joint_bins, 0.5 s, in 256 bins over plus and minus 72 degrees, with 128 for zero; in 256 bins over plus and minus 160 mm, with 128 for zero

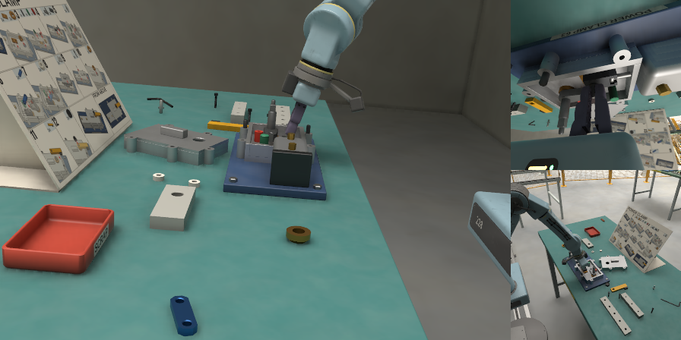R joints 23 27 8 119 -4 21 -23, 525 -121 66, 27 0 -96, 0 100 0, 6. Torso joints 506. Base. Camera 571 902 317, 1 -95 -31, -100 -4 8

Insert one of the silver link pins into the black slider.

128 128 128 128 128 128 128 76 128 128 128 128
